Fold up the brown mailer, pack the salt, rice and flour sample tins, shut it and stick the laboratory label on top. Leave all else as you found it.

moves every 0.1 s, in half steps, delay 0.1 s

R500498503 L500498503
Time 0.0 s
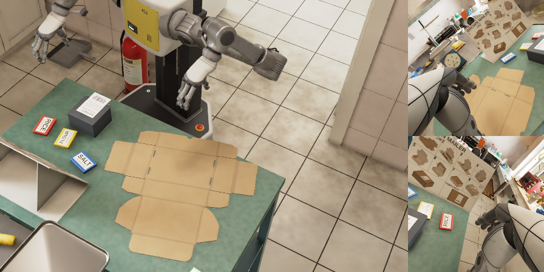C548 R381825636500600500432500426104t509490633i525612635m507613635r489613631e341789720 L509817578500600500567500574104t509510633i525388635m506387635r489387631e580826631

R500496503 L500496503
R500488503e500492497 L500488503e500490500
R500478503e500482497 L499476504e500478500
R499468504e500470497 L499466504e500468500
R499460504e501462498 L499460504e500460500
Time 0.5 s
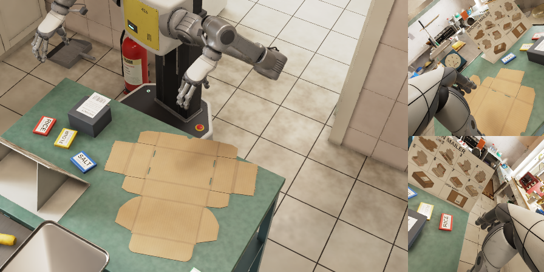C548 R381823636500600500433500426104t509490633i525612635m507613635r489613631e341787720 L509815578500600500567500574104t509510633i525388635m506387635r489387631e580824631

R500450503e501456498 L500450503e498454499
R500442503e504452498 L500442503e497448497
R500448503e503454497 L500446503e497450497
R499452504e501456498 L500450503e500452500
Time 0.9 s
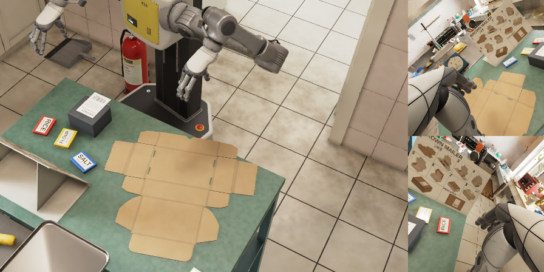C548 R381814636500600500433500426104t509490633i525612635m507613635r489613631e341778720 L509805578500600500567500574104t509510633i525388635m506387635r489387631e580815630

R500458503e500460497 L500456503e500458500
R500456503e500458497 L500456503e500456500
R500454503e500458497 L500454506e500456500
R500452503e501456498 L500452506e500454500
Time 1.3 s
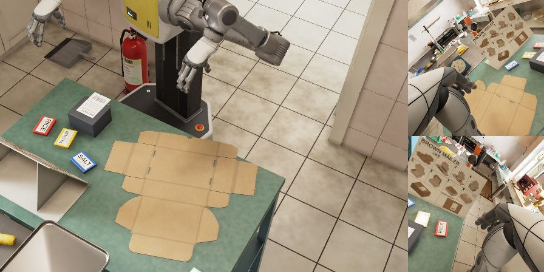C548 R381804636500600500433500426104t509490633i525612635m507613635r489613631e341769720 L509796578500600500567500574104t509510633i525388635m506387635r489387631e580806630

R499454504e501458498 L499454504e500456500
R499458504e500460497 L500456503e500456500
R500456503e500460497 L500454503e500454500
R500456503e501460496 L500456503e500456500
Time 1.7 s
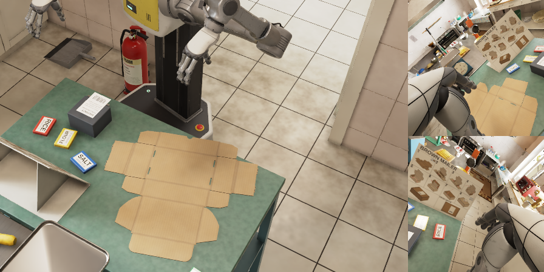C548 R381795636500600500432500426104t509490633i525612635m507613635r489613631e341760720 L509787578500600500567500574104t509510633i525388635m506387635r489387631e580797630

R502454504e503458497 L500454503e498456499
R502458504e500460497 L500456503e498458499
R500456503e500458497 L499454504e500456500
R499456504e500458497 L499456504e500454500
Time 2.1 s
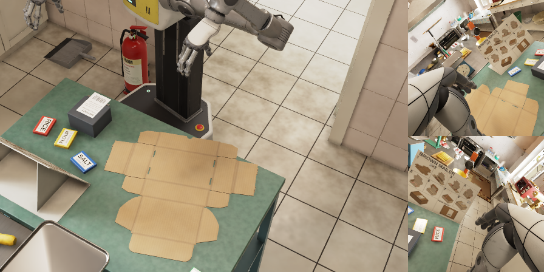C548 R381786636500600500432500426104t509490633i525612635m507613635r489613631e342751720 L509778578500600500567500574104t509510633i525388635m506387635r489387631e580788630

R499452504e501456498 L499452504e500454500
R499456504e500458497 L500454503e500456500
R500454503e501456496 L500452503e500454500
R500454503e501456496 L502454504e500454500
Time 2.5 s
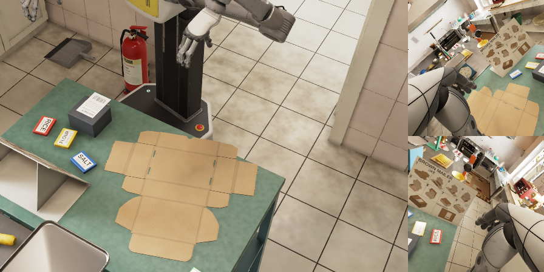C548 R381777636500600500432500426104t509490633i525612635m507613635r489613631e341742720 L509769578500600500567500574104t509510633i525388635m506387635r489387631e580779630

R500452503e503456497 L500452506e500454500
R499454504e500460497 L499454504e500456500
R500462506e498462496 L499462504e502458501
R500474503e498468496 L499472504e503468503
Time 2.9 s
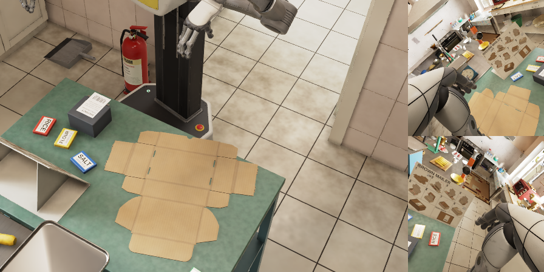C548 R381768636500600500433500426104t509490633i525612635m507613635r489613631e341733720 L509760578500600500567500574104t509510633i525388635m506387635r489387631e580769630

R500484503e500482497 L500484503e502480501
L500492503
hold
hold
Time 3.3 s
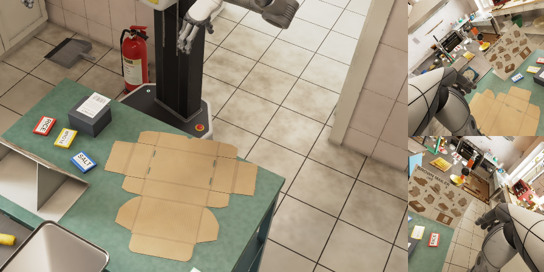C548 R381765636500600500433500426104t509490633i525612635m507613635r489613631e341729720 L509757578500600500567500574104t509510633i525388635m506387635r489387631e580765631

hold
hold
B501505506
B501514518
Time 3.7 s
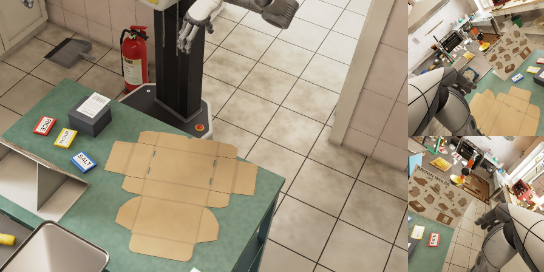C548 R381765636500600500433500426104t509490633i525612635m507613635r489613631e341729720 L509756578500600500567500574104t509510633i525388635m506387635r489387631e580765631

B502526533
B503538547
B504547559
B503554568
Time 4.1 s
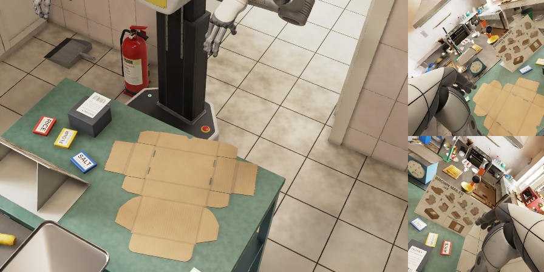C548 R400765619500600500441500420104t509490633i525612635m507613635r489613631e350729702 L533756574501600500559500580104t509510633i525388635m506387635r489387631e596765633

B503557573
B503558573
B503555570
B503550563
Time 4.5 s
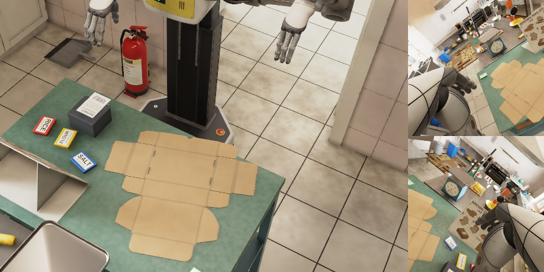C548 R445765590500600501458500409104t509490633i525612635m507613635r489613631e377728662 L585757573500600500542500591104t509510633i525388635m506387635r489387631e632766644

B503541553
B502532541
B502520526
hold
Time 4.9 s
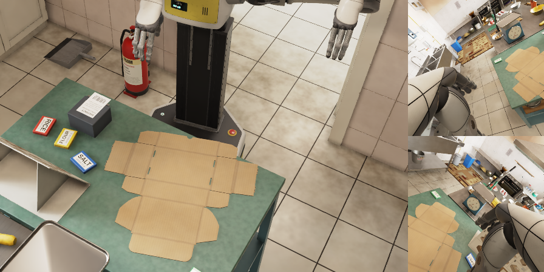C548 R478765577499600501471500404104t509490633i525612635m507613635r489613631e403729637 L618757580499600500529500596104t509510633i525388635m506387635r489387631e657765657

hold
hold
hold
hold
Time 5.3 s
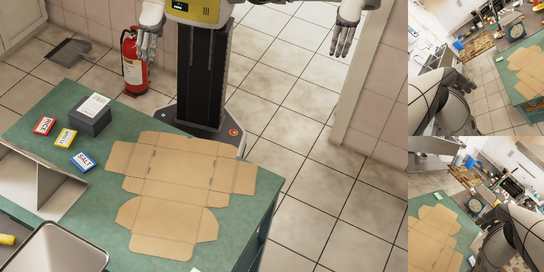C548 R478765576500600500472500404104t509490633i525612635m507613635r489613631e406729634 L618756581500600500528500596104t509510633i525388635m506387635r489387631e660765659

hold
hold
hold
hold
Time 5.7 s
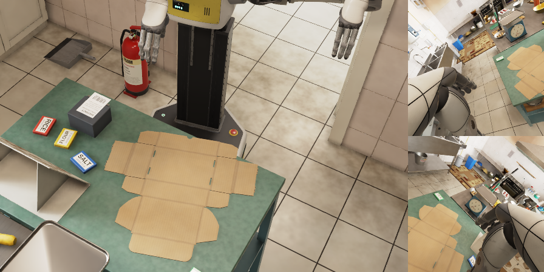C548 R480765576499600500472500404104t509490633i525612635m507613635r489613631e407728633 L620757580500600500528500596104t509510633i525388635m506387635r489387631e660765659

hold
hold
Li499500500m500503500
Li497500500m499521497r499514501
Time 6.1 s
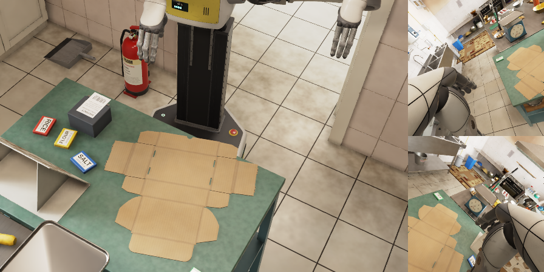C548 R479765576500600500472500404104t509490633i525612635m507613635r489613631e406729633 L619756580500600500528500596104t509510633i525388635m506387635r489387631e660765659

Li494500500m499551481r499542493
Li493500500m500559455r500565465
Lm501540451r501551445
Lm501515466r502526453
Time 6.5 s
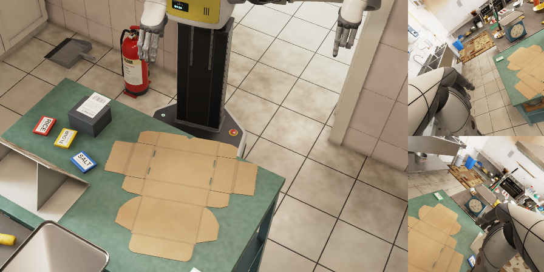C548 R479765576500600500472500404104t509490633i525612635m507613635r489613631e406729633 L619756580500600500528500596077t509510633i518388634m505447603r488445611e660765659

Lr501505477
Lm500500496r501501493
Lr500499495
Ri499500500m500497500
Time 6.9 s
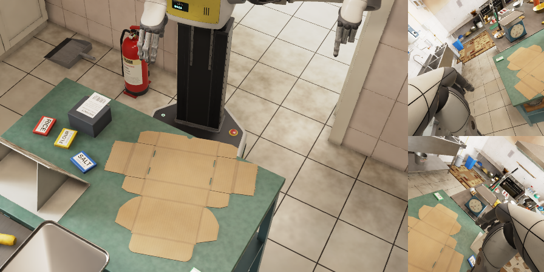C548 R479765576500600500472500404104t509490633i525612635m507613635r489613631e406729633 L620756580500600500528500596073t509510633i517389635m506453581r489457575e660765659

Ri497500500m499479497r499486501
Ri494500500m499449481r499458493
Ri493500499m500441454r500435464
Rm501460451r501449445
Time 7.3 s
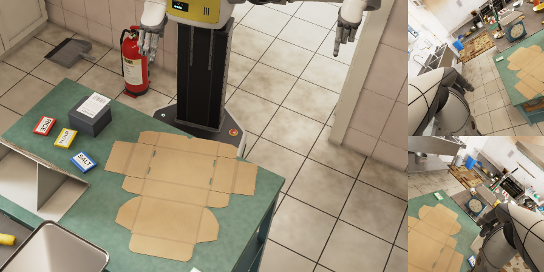C548 R479765576500600500472500404087t509490633i520612635m506574625r488582629e406729633 L620756580500600500528500596073t509510633i517389635m506453580r489456571e660765659

Rm501485466r502475454
hold
Rm500500496r501499493
Rr500500494
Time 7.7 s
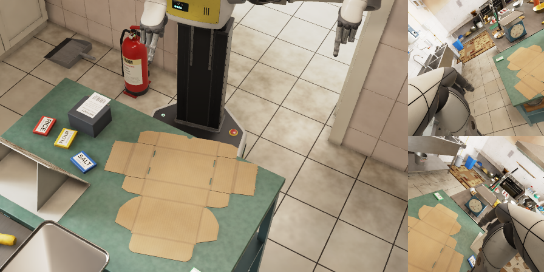C548 R479765576500600500472500404073t509490633i517612634m506547581r489543576e406729633 L620756580500600500528500596073t509510633i517389635m506453580r489456571e660765659

hold
hold
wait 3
L502504501500498500500
L508518497502494501500
